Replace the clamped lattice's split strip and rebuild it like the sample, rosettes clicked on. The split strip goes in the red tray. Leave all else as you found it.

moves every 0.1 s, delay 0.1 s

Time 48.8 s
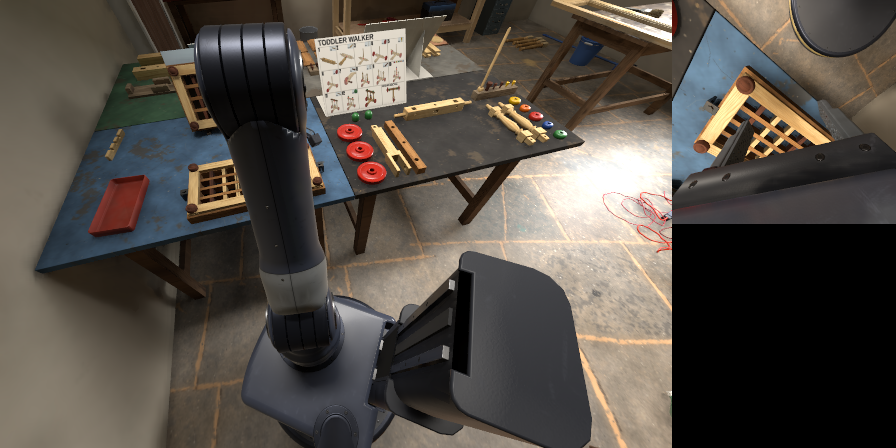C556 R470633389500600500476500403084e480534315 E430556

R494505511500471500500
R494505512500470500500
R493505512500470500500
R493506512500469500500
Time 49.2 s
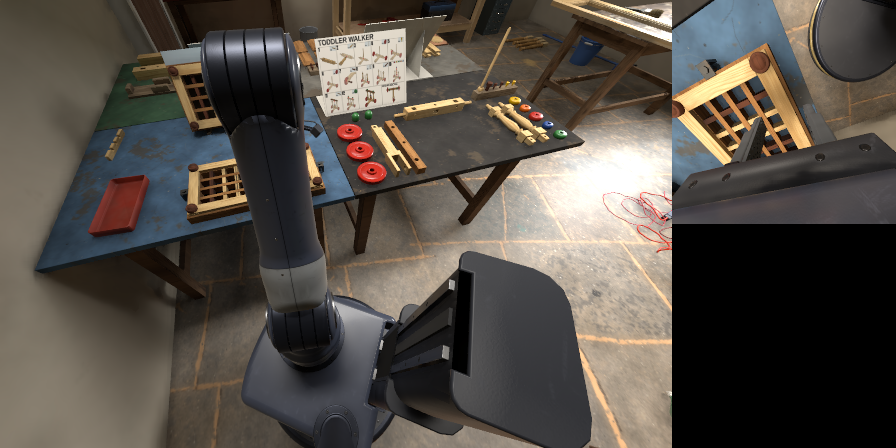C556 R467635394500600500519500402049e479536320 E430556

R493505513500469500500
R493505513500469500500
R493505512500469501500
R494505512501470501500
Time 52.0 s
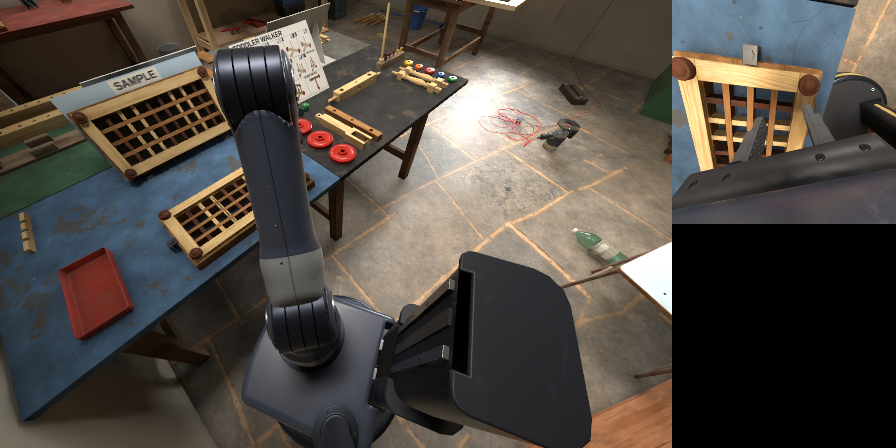C556 R461641407500600500594500466049e476544333 E430556

B550530426
B547529430
B543526436
B539524442
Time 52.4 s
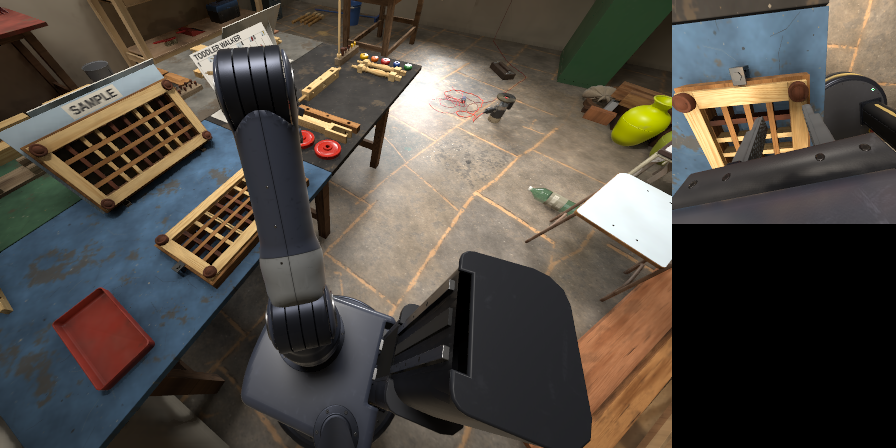C556 R461641407500600500594500466049e476544333 E430556

B534522449
B528518457
B522515465
B516511476
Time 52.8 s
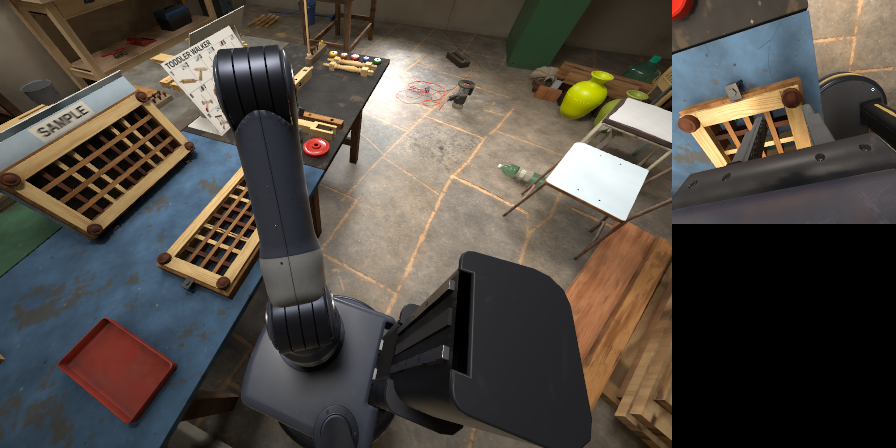C556 R461641407500600500594500466049e476544332 E430556

B509506486
hold
hold
hold
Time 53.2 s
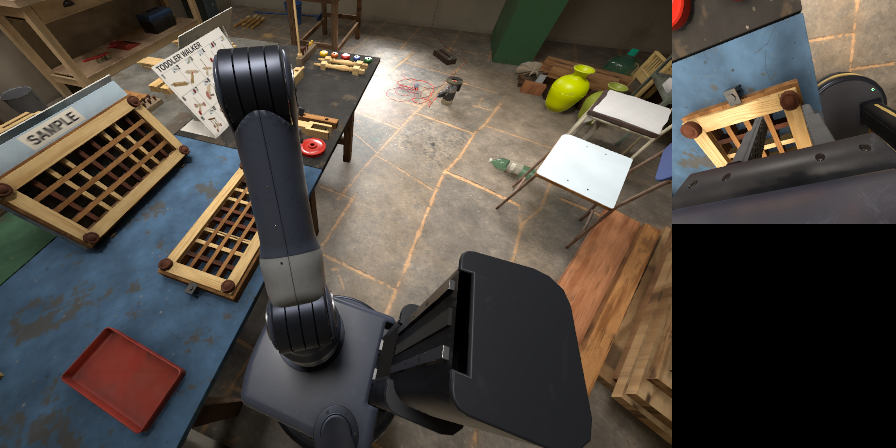C556 R461641407500600500594500466049e475544332 E430556

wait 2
E512500
E538500
E567500
E584500
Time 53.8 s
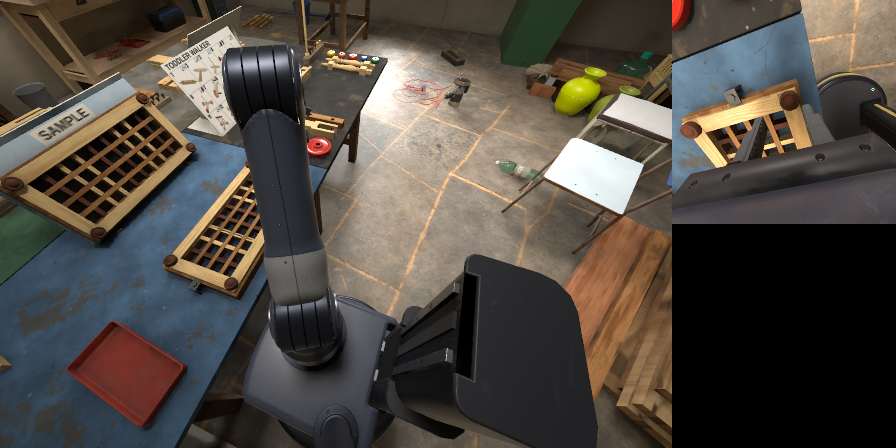C556 R470641408500600500592500461049e480544333 E433556

E580500
E554500
hold
hold
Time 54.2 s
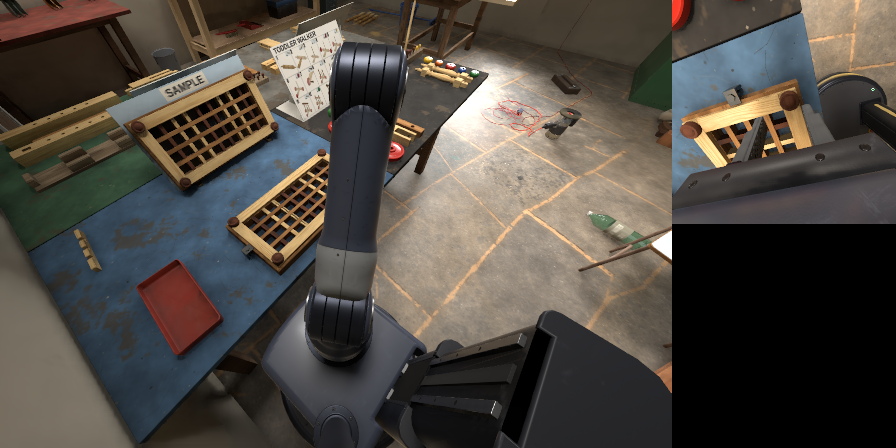C556 R529641408500600500575500433049e514544334 E452556

hold
hold
hold
hold
R501507497
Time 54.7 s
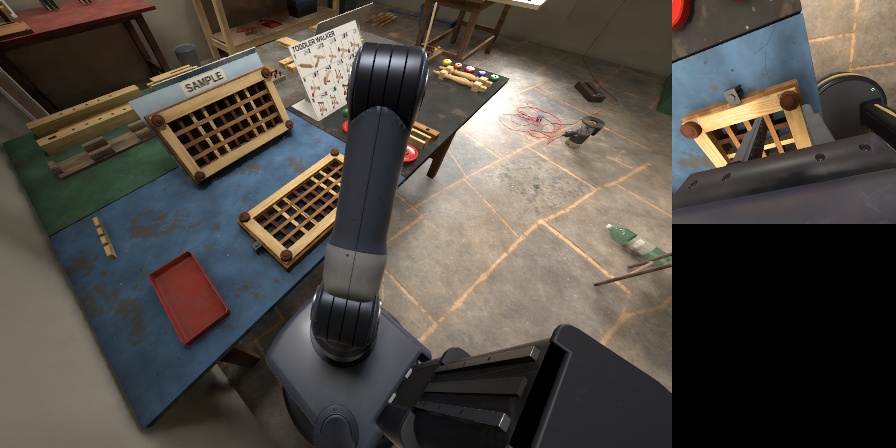C556 R535641407500600500572500431049e517544334 E454556

R503515495500499500500
R503517495500498500500
R502515496
R501509497
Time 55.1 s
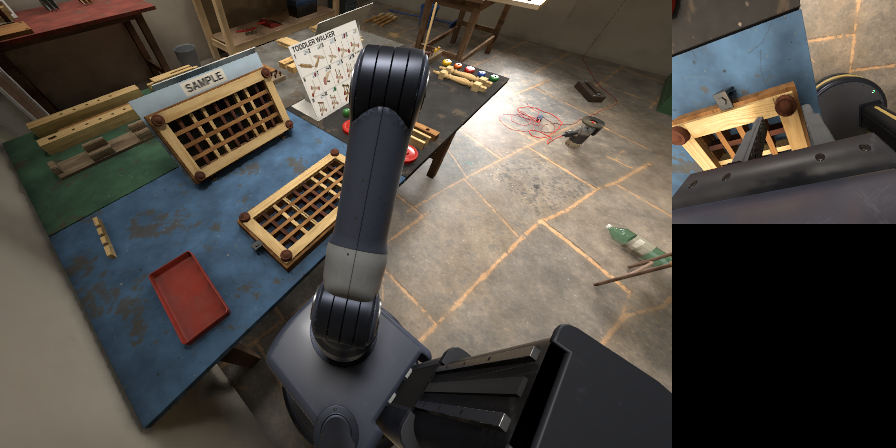C556 R536647406500600500573500432049e518545335 E454556

hold
hold
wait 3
R500498499
hold
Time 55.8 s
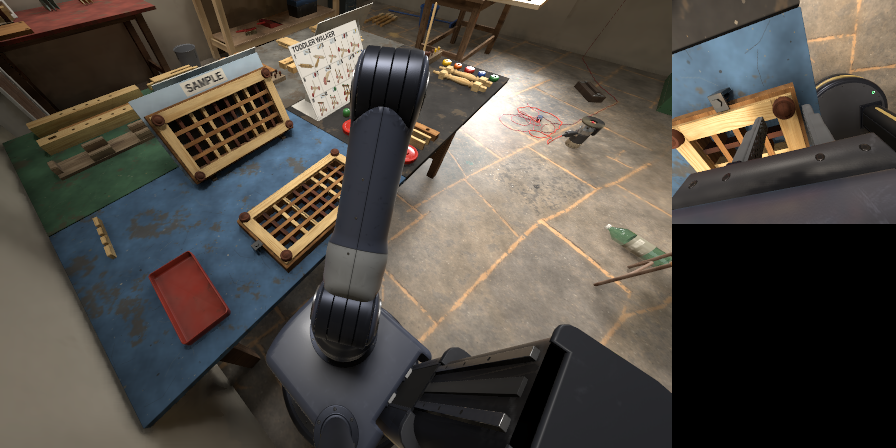C556 R536649405500600500573500432049e518546335 E454556

hold
hold
R500510500
R500519500
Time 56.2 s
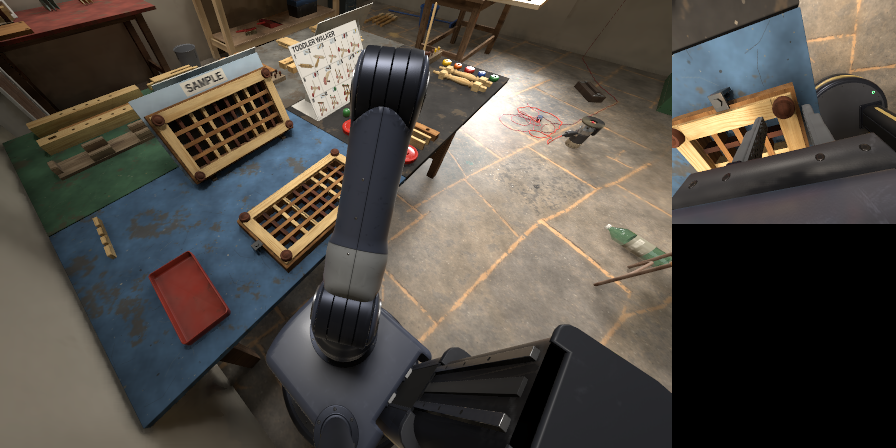C556 R536649405500600500573500432049e518545335 E454556

R500518499500500501500
R500513499
R500506499
hold
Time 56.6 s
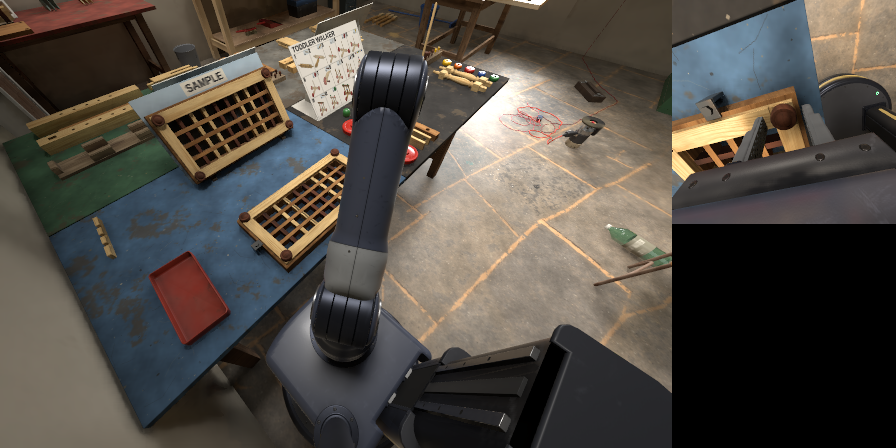C556 R536656405499600500573501432049e519548338 E454556

hold
R500500500500500500470
hold
hold
hold
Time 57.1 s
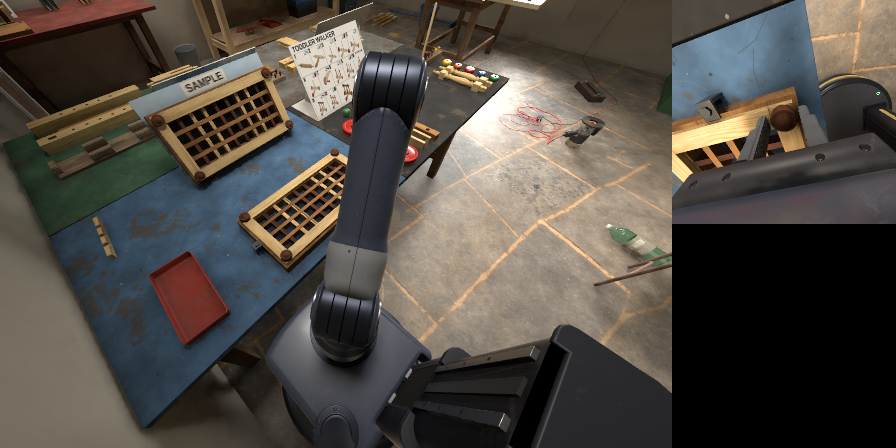C556 R536656405499600500573501432036e519548339 E454556

hold
hold
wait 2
R500489499
R501479501
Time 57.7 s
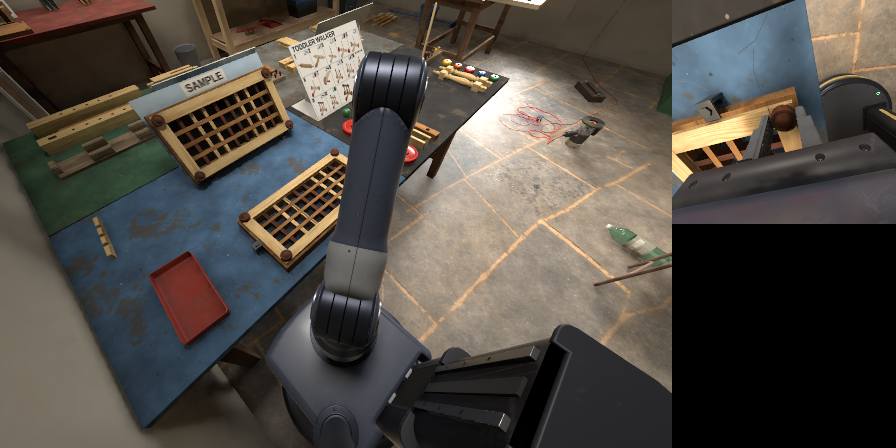C556 R536656405499600500573501432033e519548339 E454556

R507474507
R514480514
R521496522
R523513525
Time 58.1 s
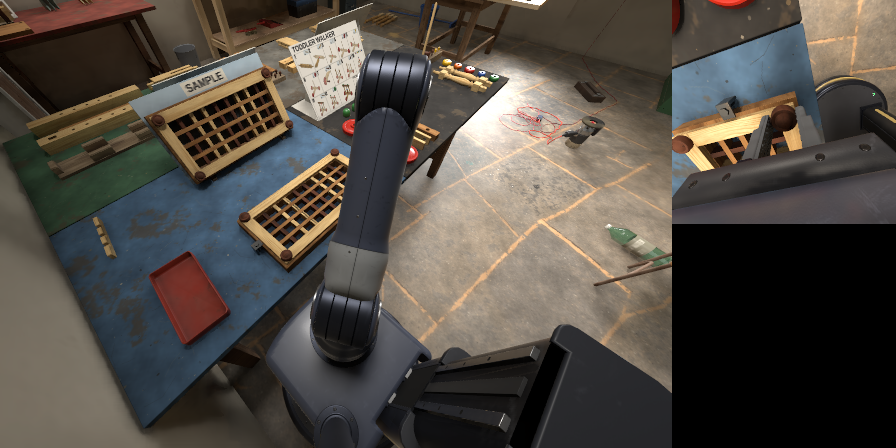C556 R541647410499600500573501432033e520548337 E454556

R516526517
R506532506
R501533501
R500529499
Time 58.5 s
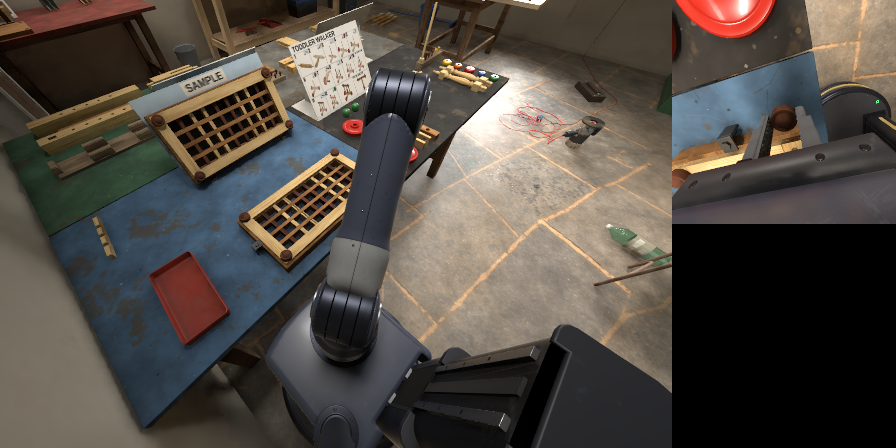C556 R546659416499600500573501432033e525557346 E454556

R499520499
R499514499
hold
hold
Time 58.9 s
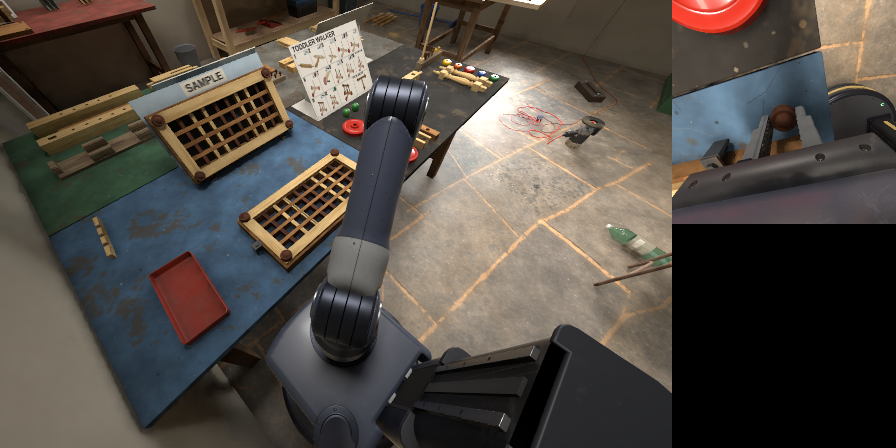C556 R546667416499600500573501432033e526561349 E454556

hold
R500500499500500500517
hold
hold
hold
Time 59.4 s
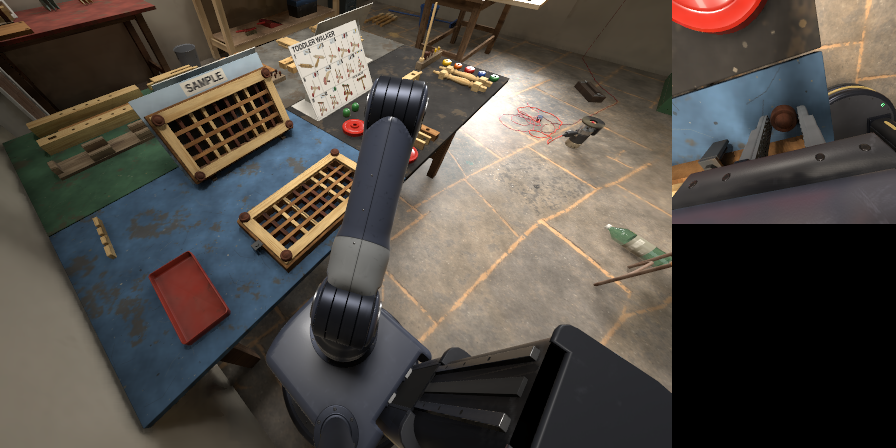C556 R546667416499600500573501432041e526561349 E454556

R499499500
hold
R500492499
R500480499
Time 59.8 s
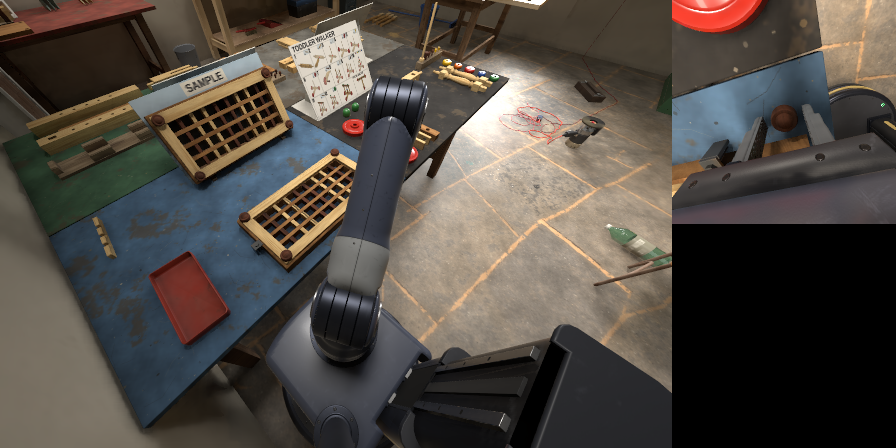C556 R546667416499600500573501432050e526561349 E454556

R499469500
R496463501
R486467506
R469475514
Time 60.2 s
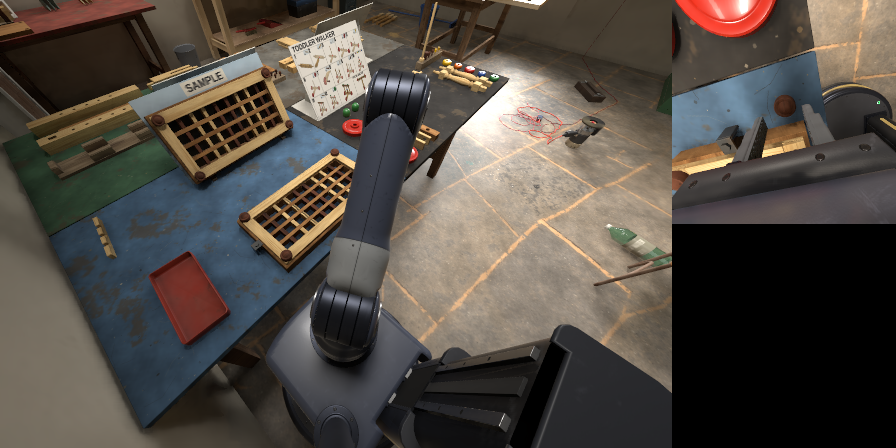C556 R546656416499600500573501432050e524556345 E454556

R458486520
R453493522
R452498523
R451500523
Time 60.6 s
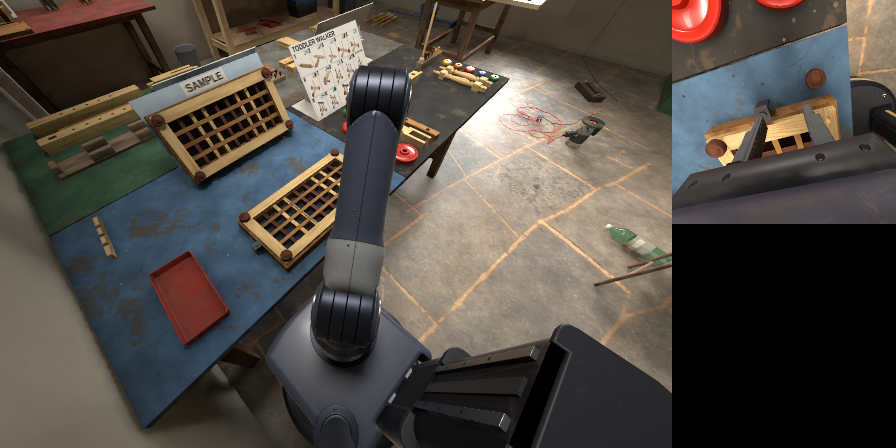C556 R529648424499600500573500432050e516556348 E454556

R453500522
R455499521
R460499519
R470500514
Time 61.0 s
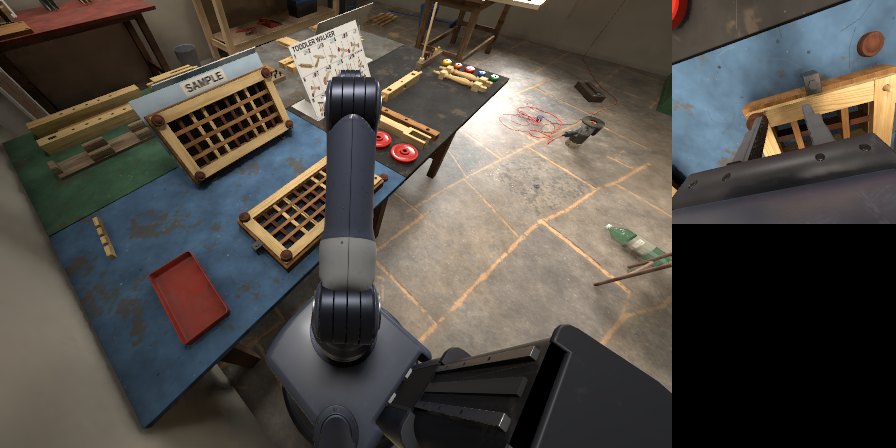C556 R509648434499600500573500432050e507564354 E454556

R482500508501500500500
R493499503
hold
hold
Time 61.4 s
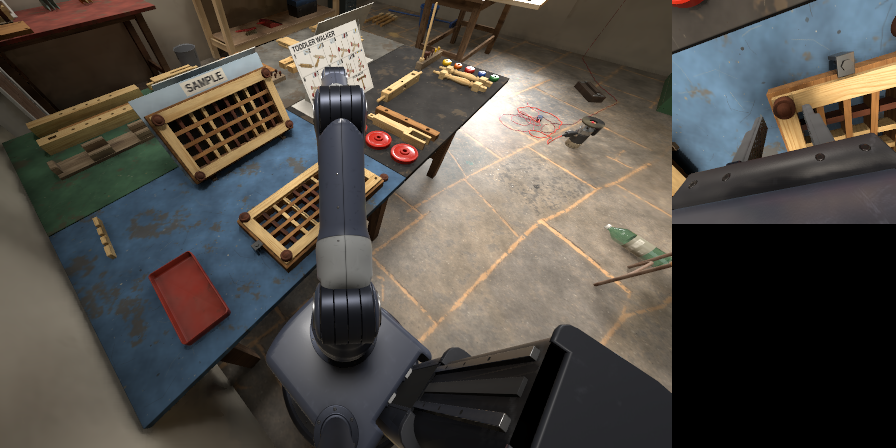C556 R500648439500600500573500432050e502568357 E454556

hold
hold
R500509499
R500518499
R500518498
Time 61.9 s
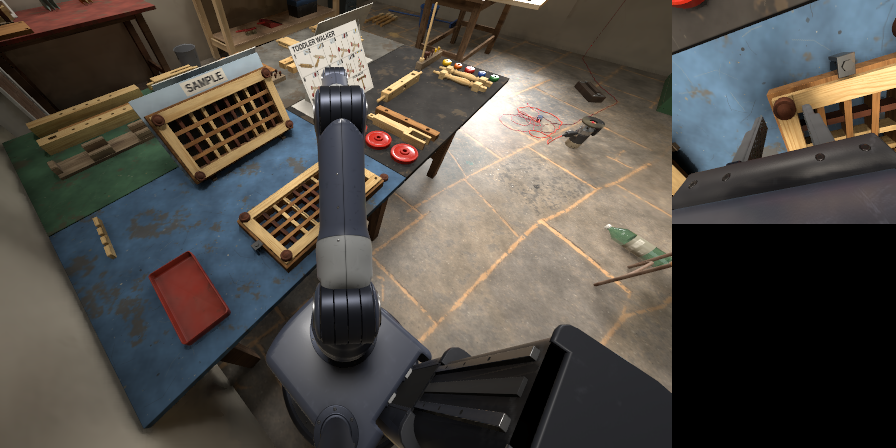C556 R500650439500600501573501432050e502568357 E454556

R500512499
R500506499
hold
hold
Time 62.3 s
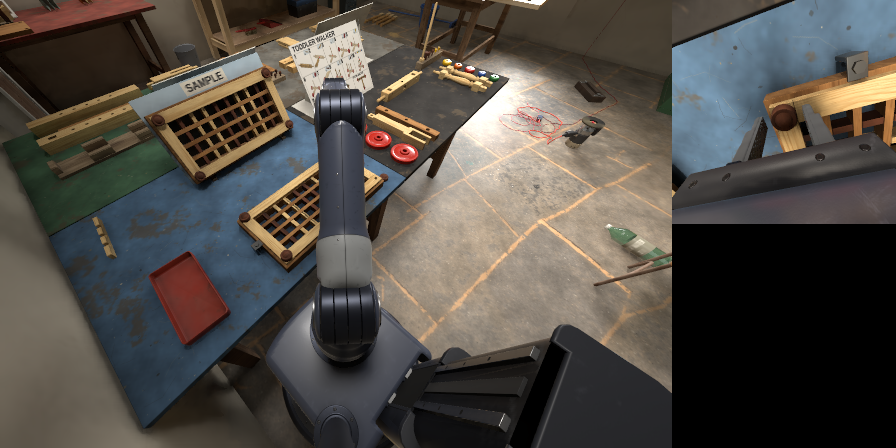C556 R500656439500600500573501432050e502570358 E454556

R501499499500500500470
hold
hold
hold
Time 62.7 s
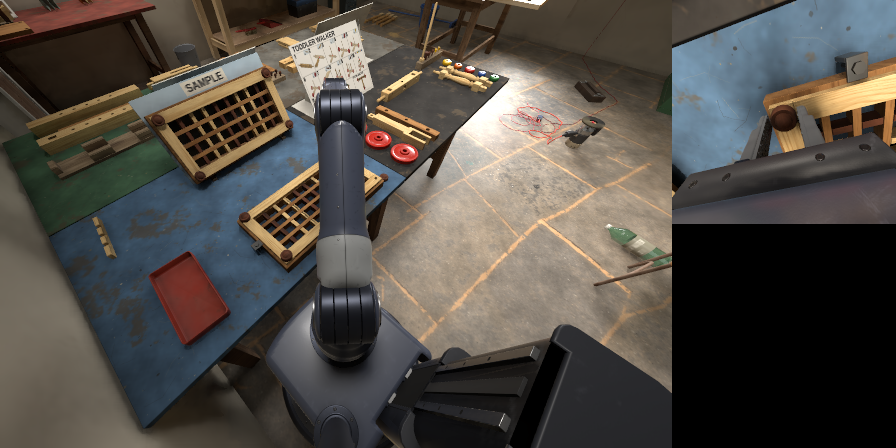C556 R500656439499600500573501432034e502570359 E454556

hold
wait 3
R500488499
R498478498
R487474490
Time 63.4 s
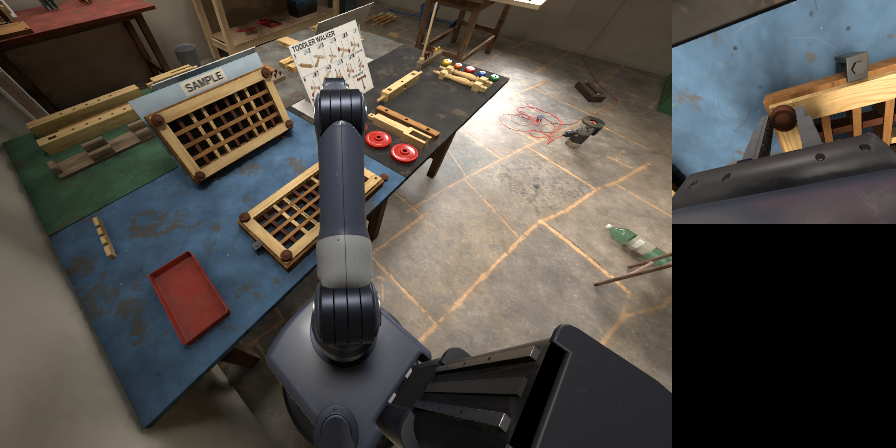C556 R500655439500600500573501432033e502570358 E454556

R475480482
R465487475
R459494471
R456497468
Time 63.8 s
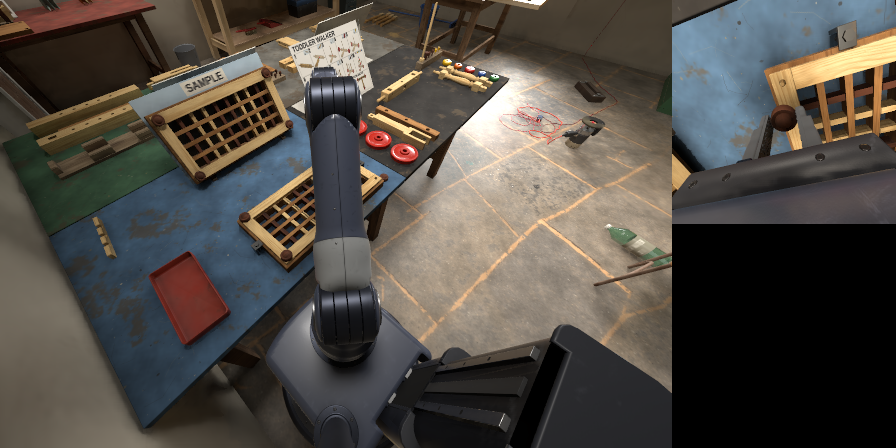C556 R490646432500600501573501432033e498561352 E454556

R456499468
R456499468
R456499469
R457499469
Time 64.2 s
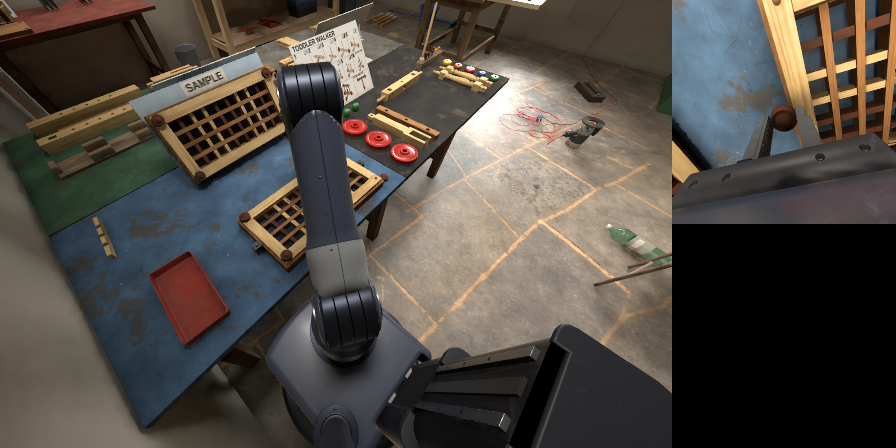C556 R471646419500600501573501432033e489553343 E454556

R457499469
R457499469
R458499469
R457499469
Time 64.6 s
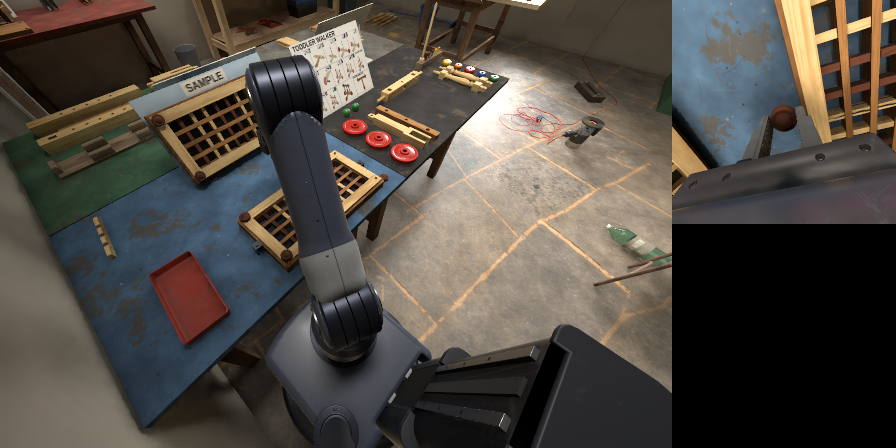C556 R452646406500600501573501432033e481549336 E454556

R457499469
R457499469
R457499470
R457500470
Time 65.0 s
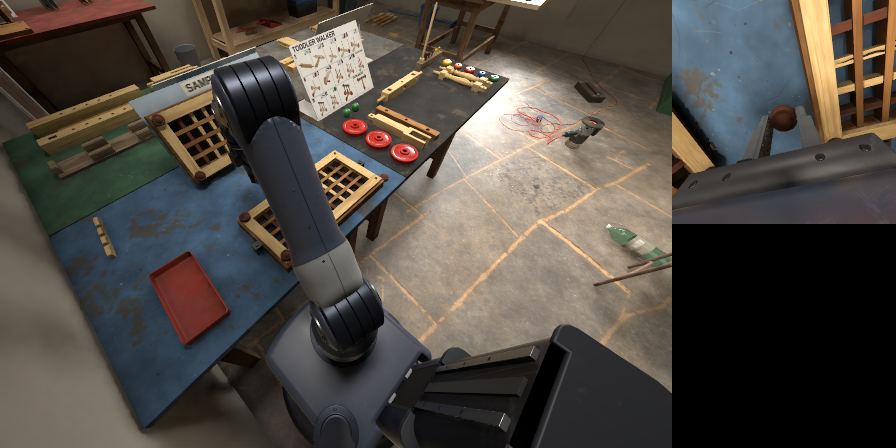C556 R432646392500600500573501432033e473547330 E454556

R457500469
R457499469
R458499470
R458503470
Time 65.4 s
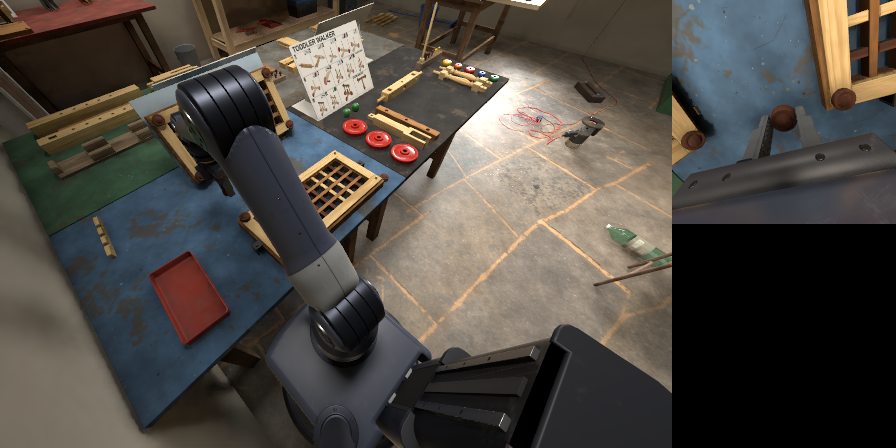C556 R413646379500600500573500432033e464548324 E454556

R460509471
R466522475
R473534481
R486537490
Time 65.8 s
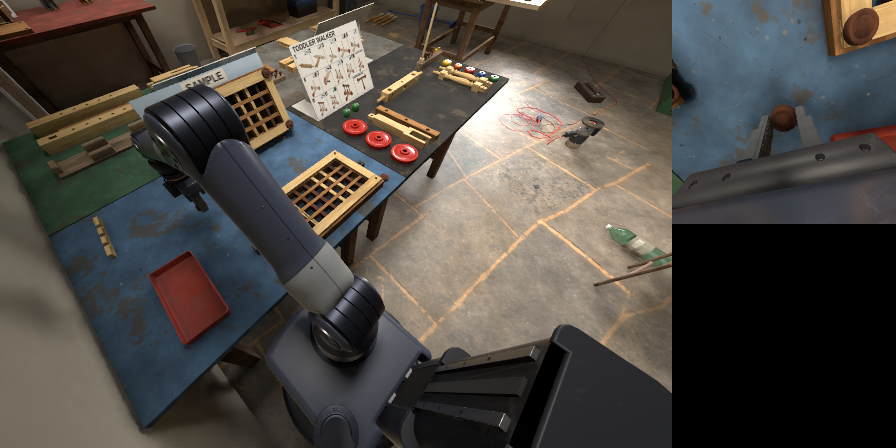C556 R395651367500600500573500432033e454553321 E454556

R495533496
R500524499
R501515499500500500500
R502506499
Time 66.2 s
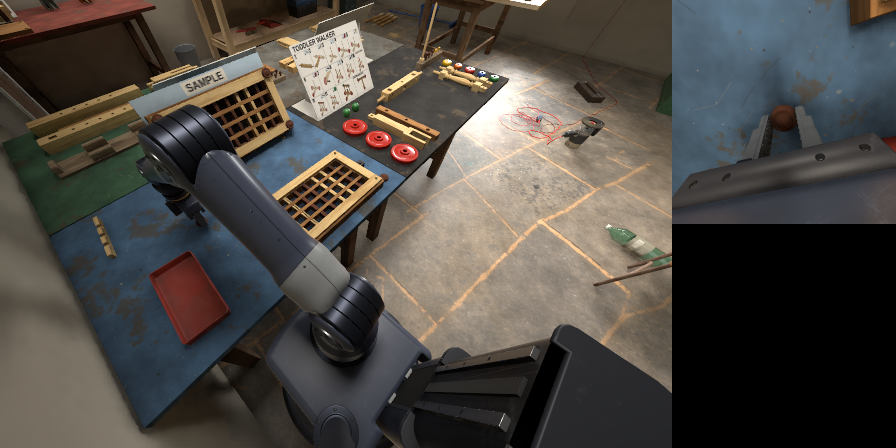C556 R391665364500600500573500432033e448560322 E454556

R502501500
hold
hold
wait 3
R502500501
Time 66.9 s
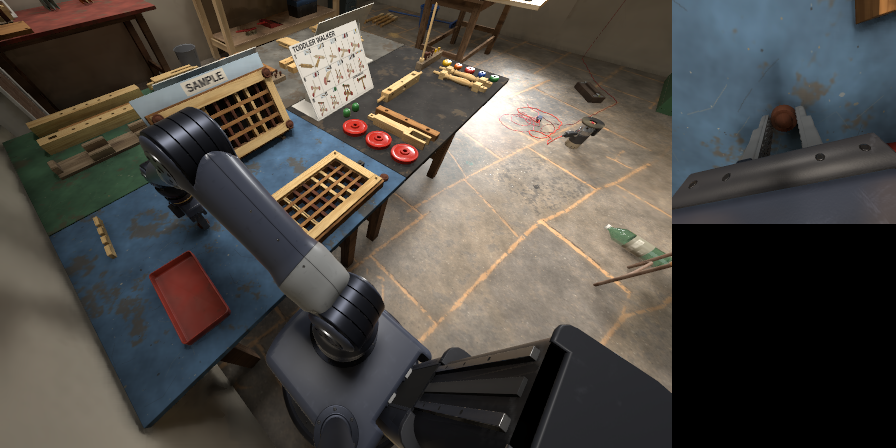C556 R391667364500600500573500432033e447560323 E454556

hold
hold
hold
R501500499500500500515
R501499499500500500508
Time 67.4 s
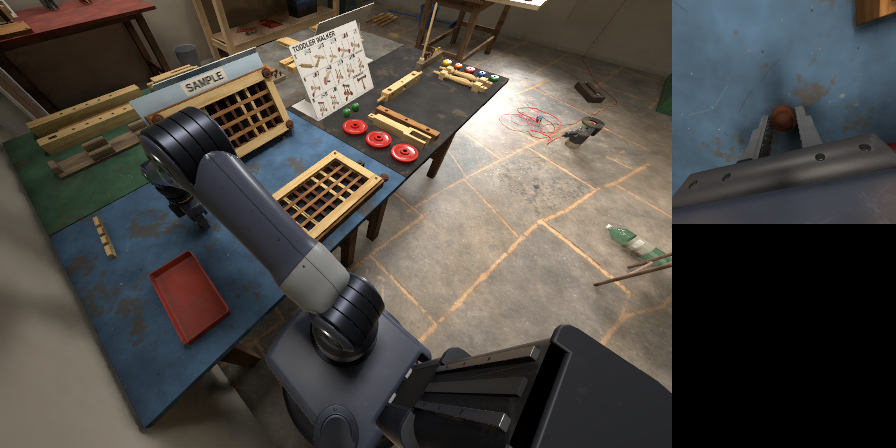C556 R391667364499600500573500432033e447560323 E454556

hold
hold
R501499500500500500509
hold
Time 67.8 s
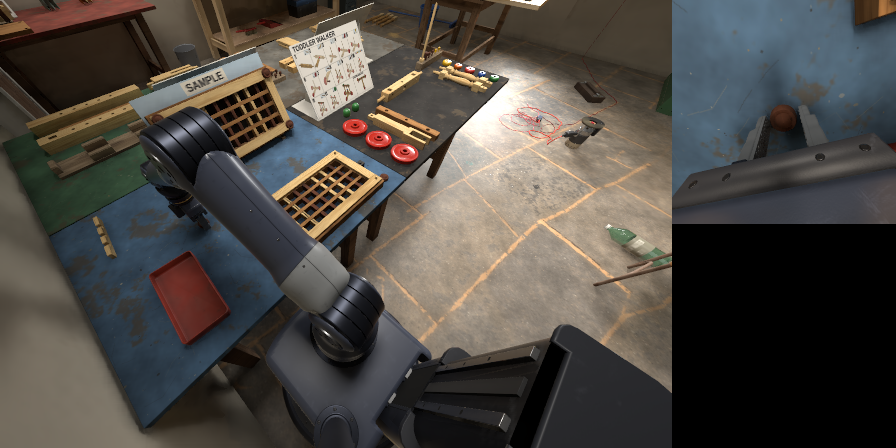C556 R391667364500600500573500432041e447560323 E454556

R501499500
hold
R501493500
R501483500
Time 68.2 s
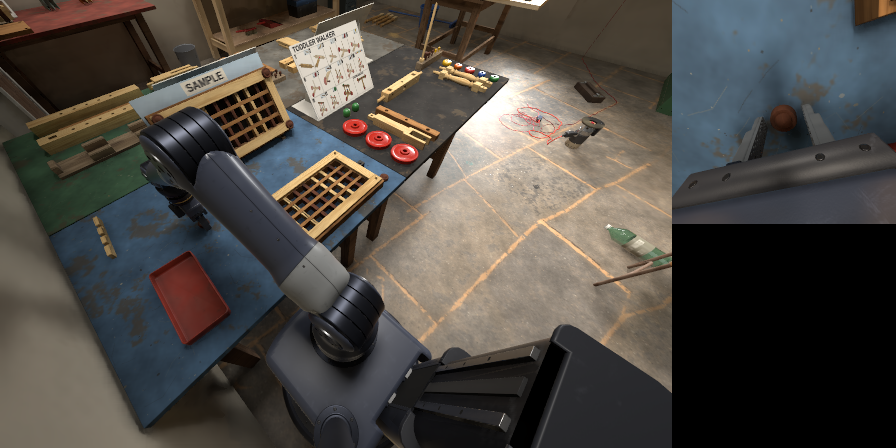C556 R391667364500600500573500432050e447560323 E454556

R504473500
R509465499
R521465499
R535472498
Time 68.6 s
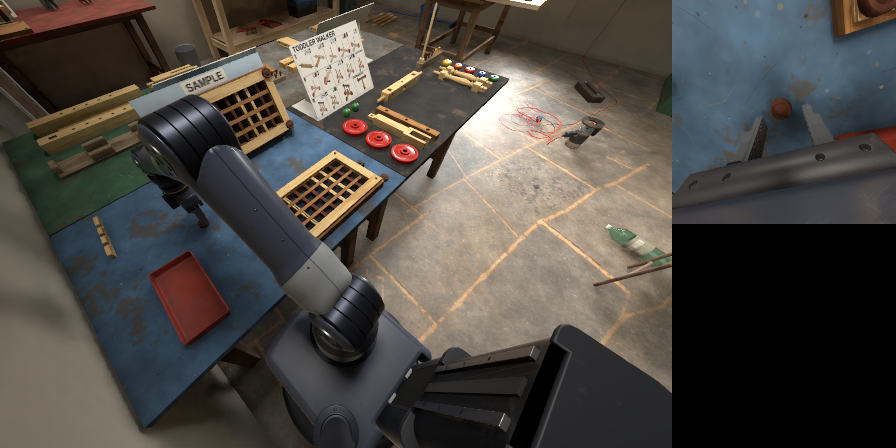C556 R394655364499600500573500432050e452555321 E454556

R544483498
R548492498
R550497498
R547499497
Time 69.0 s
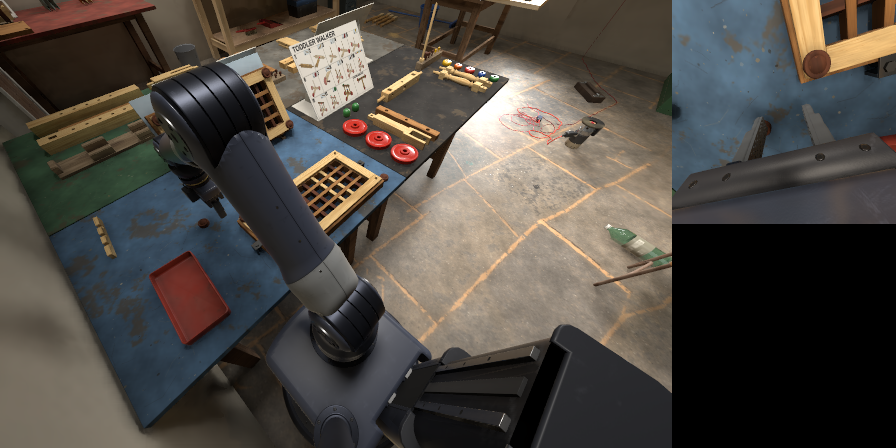C556 R413649363499600500573500432050e464544317 E454556

R540499497
R530499498
R518499499
R508500500
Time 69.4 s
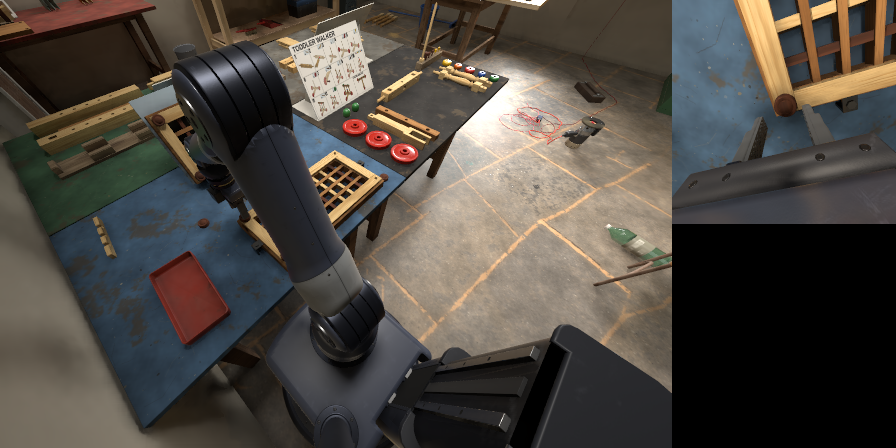C556 R429648362499600500573500432050e474538314 E454556

hold
hold
hold
hold
R499509500
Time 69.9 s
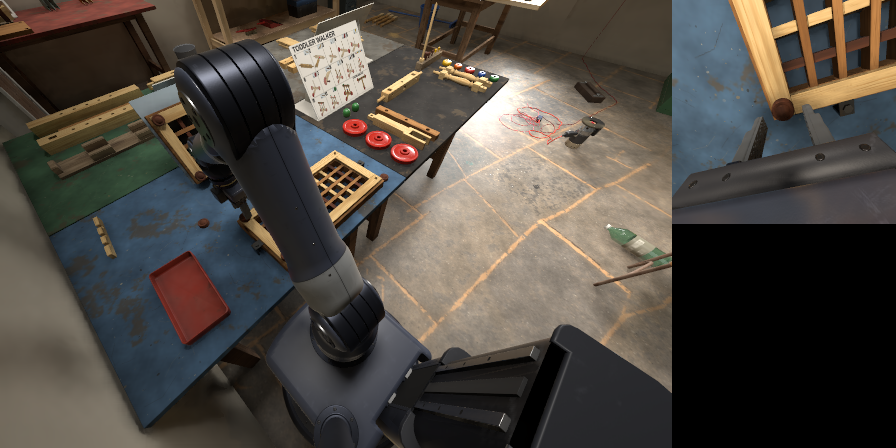C556 R430648362500600500573500432050e475537313 E454556

R499518500
R499519500
R500513499
R501506499
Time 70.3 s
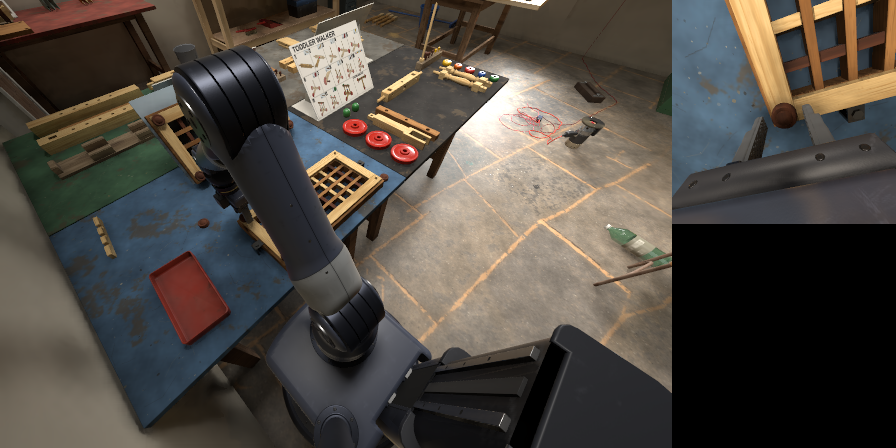C556 R429655362500600500573500432050e472540316 E454556

hold
hold
R501500500500500500470
hold
hold
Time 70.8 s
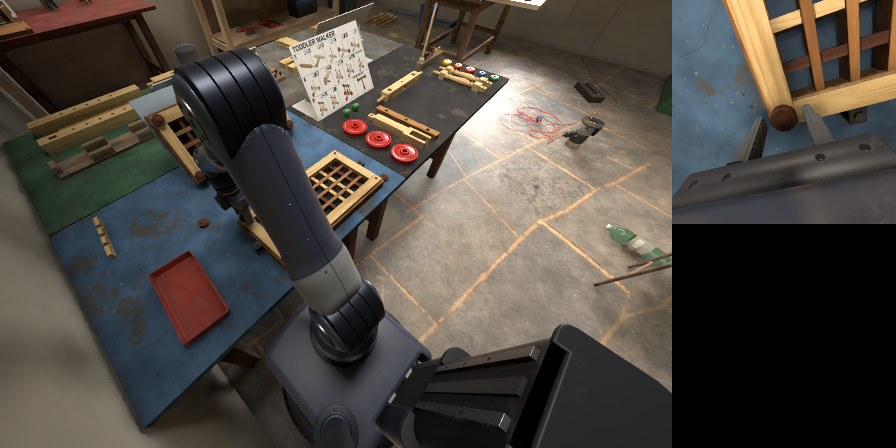C556 R429656362500600500573500432046e471540317 E454556

hold
hold
hold
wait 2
R501488500
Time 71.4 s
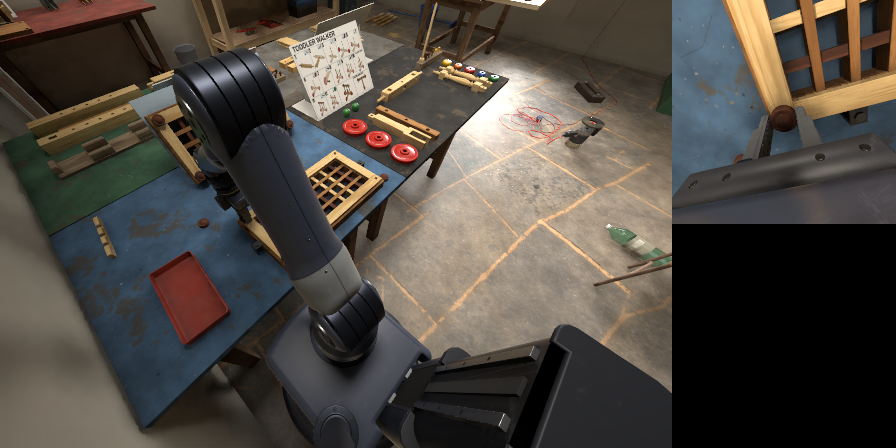C556 R429656362500600500573500432033e471540317 E454556

R499478499
R488474498
R474480497
R462493496
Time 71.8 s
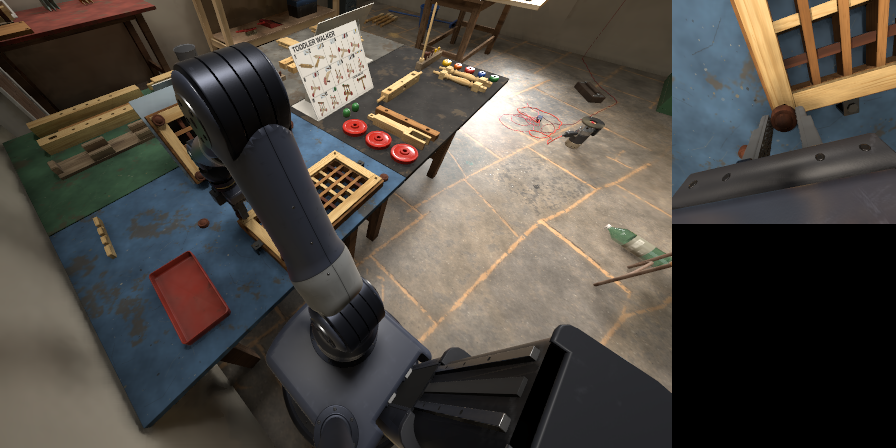C556 R427649362500600500573500432033e473538314 E454556

R458508495
R469523496500500501500
R485533498
R496536499
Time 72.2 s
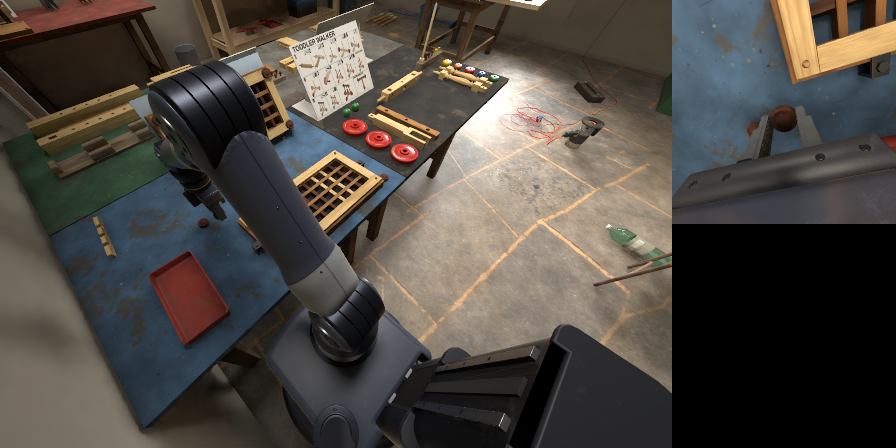C556 R411652360500600500573500432033e464544316 E454556

R500533500
R502525500
R502514500
R501506500
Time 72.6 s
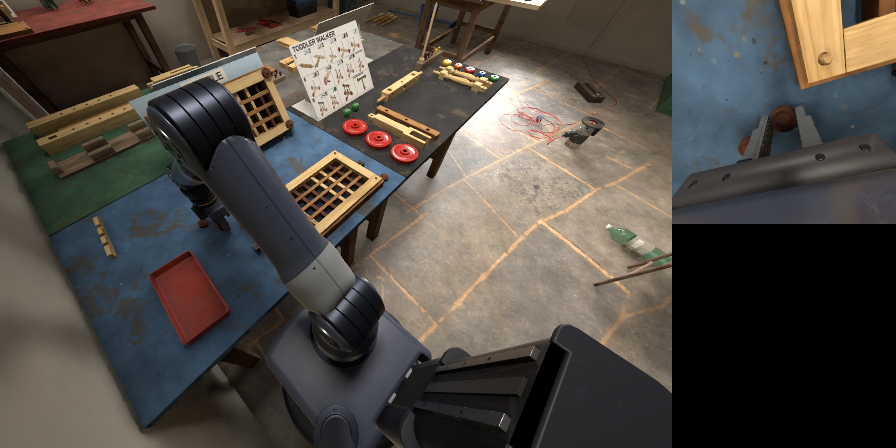C556 R410666360500600500573500432033e458550320 E454556

hold
hold
R501499500500500500514
R501499500500500500517
